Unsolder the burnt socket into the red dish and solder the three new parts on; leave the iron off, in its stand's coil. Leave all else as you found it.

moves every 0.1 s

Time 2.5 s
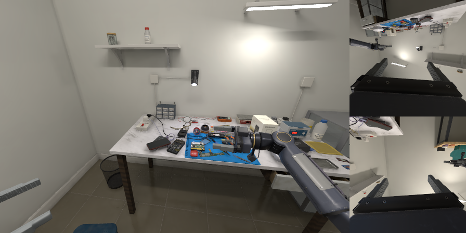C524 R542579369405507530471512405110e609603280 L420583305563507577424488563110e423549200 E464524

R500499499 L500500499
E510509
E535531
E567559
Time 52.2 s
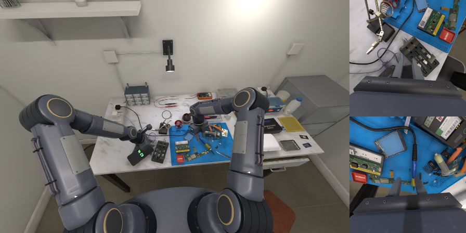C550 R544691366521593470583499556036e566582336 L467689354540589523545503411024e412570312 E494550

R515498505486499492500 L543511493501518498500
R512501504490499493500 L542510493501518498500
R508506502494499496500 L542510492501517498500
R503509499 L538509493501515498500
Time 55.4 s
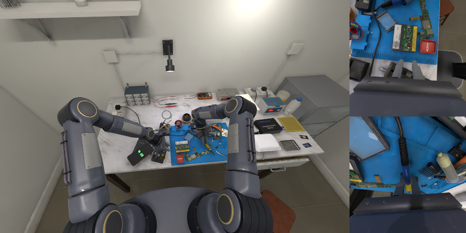C550 R551704362526587458585500553016e564595341 L491696350549587509512503401024e421582323 E494550

R500499500500500500500
hold
hold
hold
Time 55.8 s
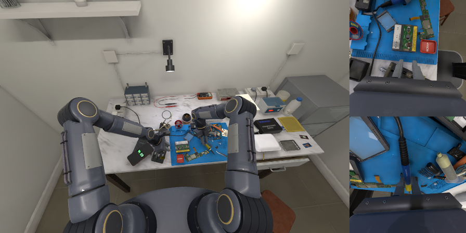C550 R551704362526587458585500553016e564595341 L491696350549587509512503401024e421582323 E494550

hold
R500495499
R500490499
R499484499
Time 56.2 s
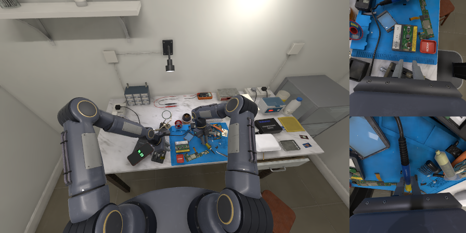C550 R551701362526587458585500553016e564594340 L491696350549587509512503401024e421582323 E494550

R498479499501501500500
R495480499504505500500e505484494
R490483500507508500500e505483493
R487488500509511500500
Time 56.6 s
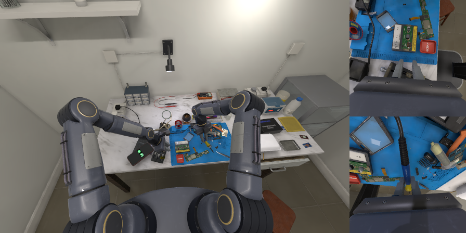C550 R548694362523590462589496545016e566587338 L491696350549587508512503401024e421582323 E494550

R484490501511513500500
R484491501512514500500
R483491501512514500500
R484491500512514500500
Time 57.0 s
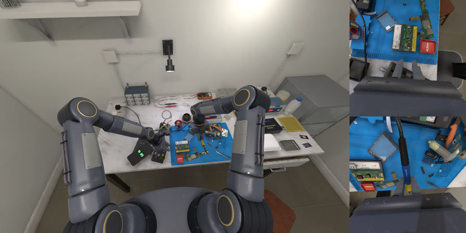C550 R541690363517595474596490525016e565578335 L491696351549587508512503401024e421582323 E494550

R484491501512514500500
R485491501512514500500
R484491502513514500500
R485491501512514500500
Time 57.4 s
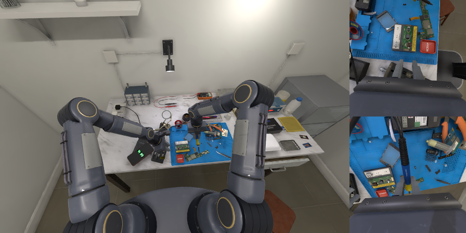C550 R535687364513599489599487502016e561570331 L491696351549587508512503401024e421582323 E494550

R484490501512514500500
R485490501512513500500
R484490502513514500500
R485490502513514500500
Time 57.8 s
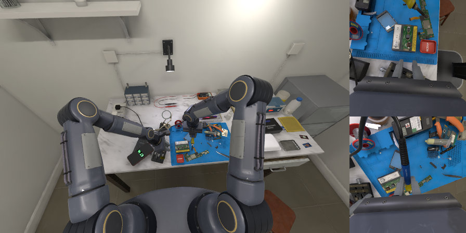C550 R528683365512599505597489479016e554563327 L491696351549587508512503401024e421582323 E494550

R485489502512514500500e478487491
R485489501512514500500e476488490
R485490501512514500500e472488489
R486490501513514500500e468489487
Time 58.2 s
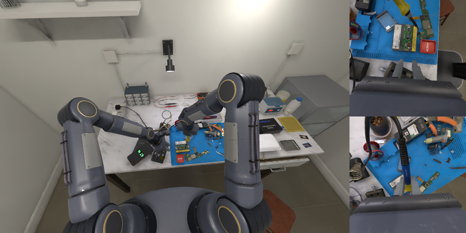C550 R522679366515597520591495459016e543557322 L491696351549587508512503401024e421582323 E494550

R486490501512514499500
R489497500509512499500
R493504500507508500500 L500499499
R497508500
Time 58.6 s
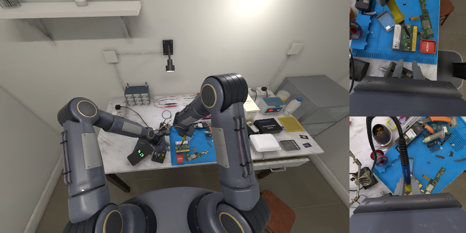C550 R518679366519594529584500445016e531555318 L491696351549587508512503401024e421582323 E494550

R499508499
R501506499
hold
hold
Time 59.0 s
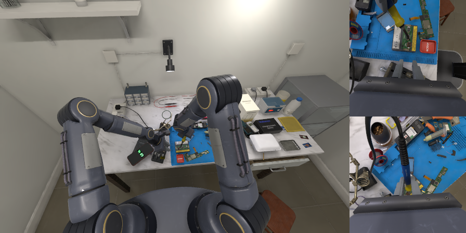C550 R518681366519594529584500445016e528556319 L491696351549587509512503401024e421582323 E494550

hold
hold
R500500500
R500502500501501500500
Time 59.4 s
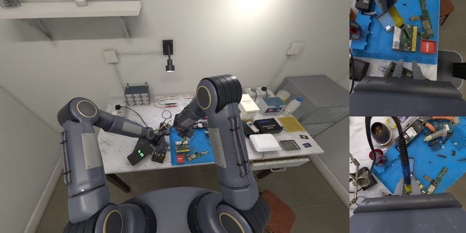C550 R518681367519594529584500445016e528557319 L491696351549587509512503401024e421582323 E494550

R500503500
R501503500
R501503500
R501502500
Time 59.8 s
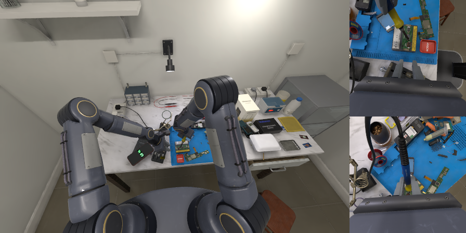C550 R518683367519594530583500445016e526558320 L491696351549587509512503401024e421582323 E494550

R500501500
hold
R500500499
R501501499
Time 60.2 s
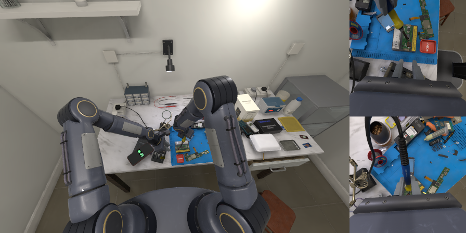C550 R518683367519594530583500445016e526558320 L491696351549587509512503401024e421582323 E494550

hold
R500501499
R500501500
hold
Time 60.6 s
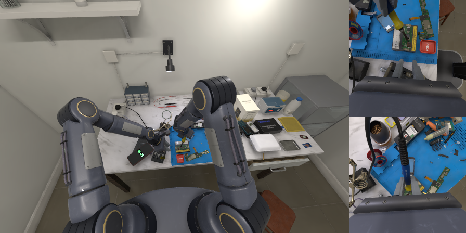C550 R518684367519594529583500445016e526559320 L491696351549587509512503401024e421582323 E494550

R501499499
hold
hold
hold
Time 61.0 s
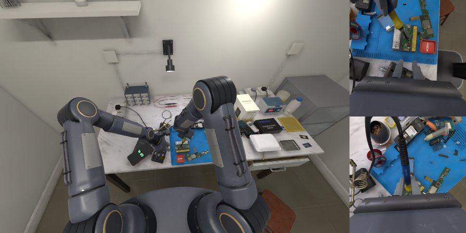C550 R518684367519594530583500445016e526559320 L491696351549587509512503401024e421582323 E494550

hold
hold
hold
hold
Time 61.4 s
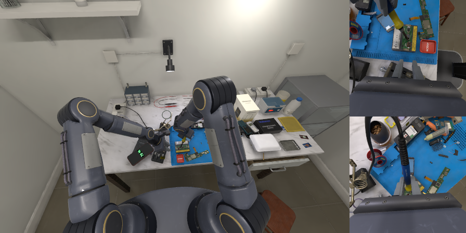C550 R518684367519594530583500445016e526559320 L491696351549587509512503401024e421582323 E494550

hold
hold
L504500500500500499497
L509500500500500497500
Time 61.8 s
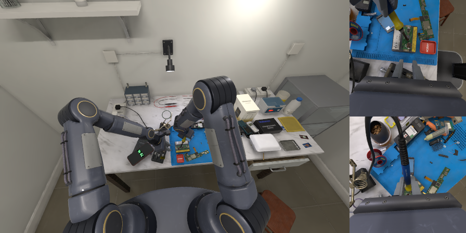C550 R518684367519594530583500445016e526559320 L492696351550586508512503401024e421583324 E494550

L515501501500500493500
L521501502500501490500
L525502503500501489500
L525502502500500490500
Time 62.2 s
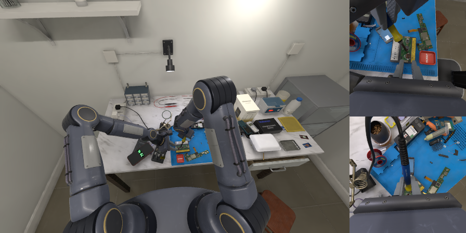C550 R518684367519594530583500445016e526559320 L501697352562578508511501401021e416593325 E494550

L518503502500500493500
L512504501
L508505500500500499500
L506505499
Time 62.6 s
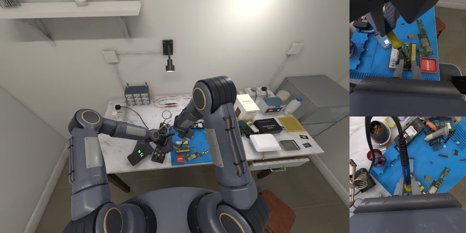C550 R518684367519594530583500445016e526559320 L506699352565576507511500401021e416600327 E494550

L503504499
L502502500
hold
hold
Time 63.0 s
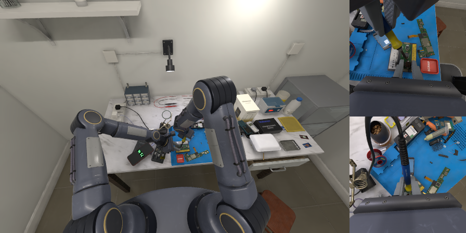C550 R518684367519594530583500445016e526559320 L507700353565576507511500401021e417601327 E494550

hold
hold
hold
hold
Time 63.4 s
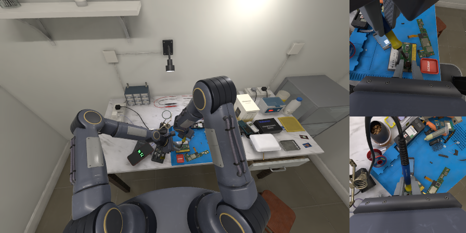C550 R518684367519594530583500445016e526559320 L507700353565576507511500401021e417601327 E494550

hold
hold
hold
hold
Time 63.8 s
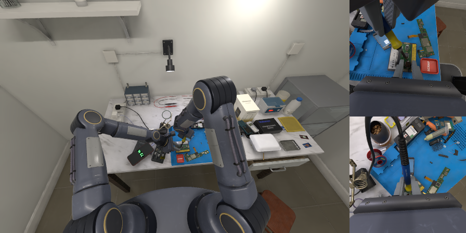C550 R518684367519594530583500445016e526559320 L507700353565576507511500401021e417601327 E494550

hold
hold
hold
hold
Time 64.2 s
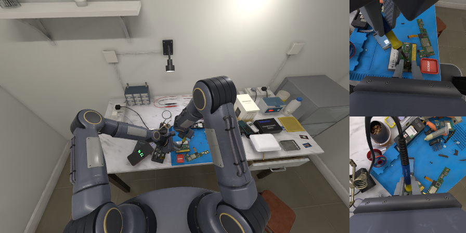C550 R518684367519594530583500445016e526559320 L507700353565576507511500401021e417601327 E494550

hold
hold
hold
hold
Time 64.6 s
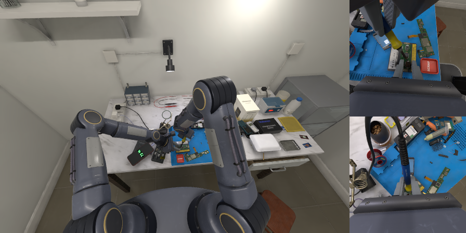C550 R518684367519594530583500445016e526559320 L507700353565576507511500401021e417601327 E494550

hold
hold
hold
R500500499
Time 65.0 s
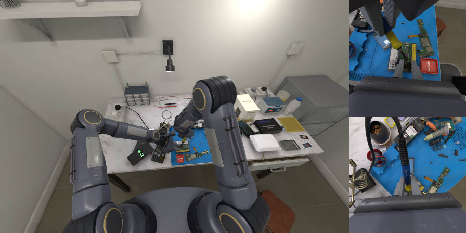C550 R518684367519594530583500445016e526559320 L507700353565576507511500401021e417601327 E494550

hold
hold
hold
hold
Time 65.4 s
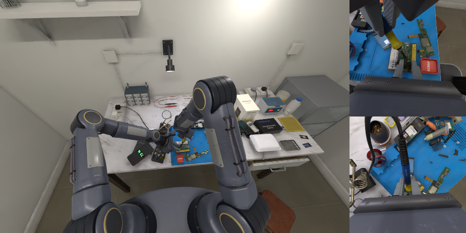C550 R518684367519594529583500445016e526559320 L507700353565576507511500401021e417601327 E494550

hold
hold
hold
hold
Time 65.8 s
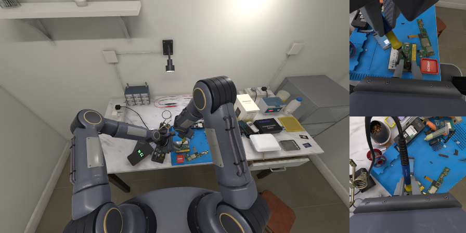C550 R518684367519594529583500445016e526559320 L507700353565576507511500401021e417601327 E494550

hold
hold
hold
hold
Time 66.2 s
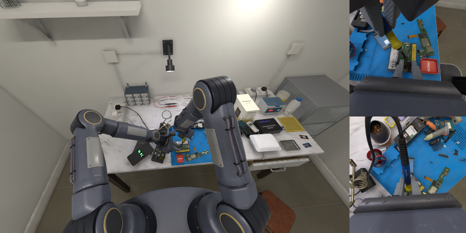C550 R518684367519594529583500445016e526559320 L507700353565576507511500401021e417601327 E494550

hold
hold
hold
hold
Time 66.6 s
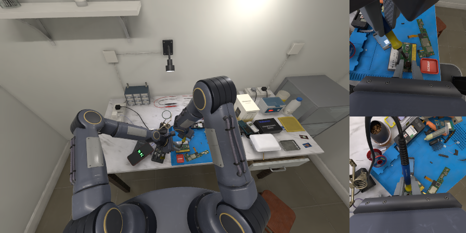C550 R518684367519594529583500445016e526559320 L507700353565576507511500401021e417601327 E494550

hold
hold
hold
hold
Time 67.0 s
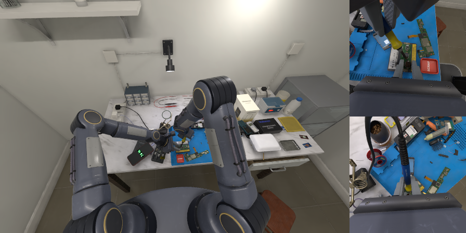C550 R518684367519594529583500445016e526559320 L507700353565576507511500401021e417601327 E494550

hold
hold
hold
hold
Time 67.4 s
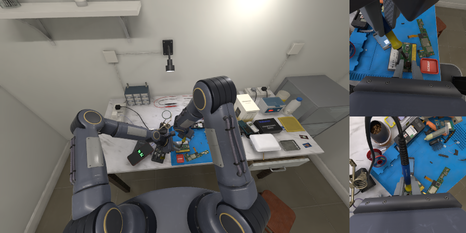C550 R518684367519594529583500445016e526559320 L507700353565576507511500401021e417601327 E494550

hold
hold
hold
hold
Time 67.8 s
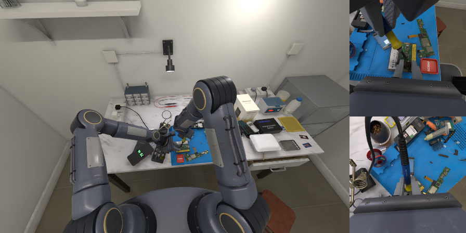C550 R518684367519594529583500445016e526559320 L507700353565576507511500401021e417601327 E494550

hold
hold
hold
hold
